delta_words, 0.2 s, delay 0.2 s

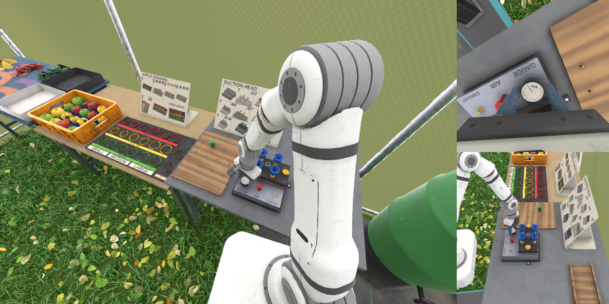R 76 660 390, 0 100 0, -69 0 72, 53. Base. Camera 737, 0 76 64, 100 0 0

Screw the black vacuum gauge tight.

R right 0 ccw 53 B500500500
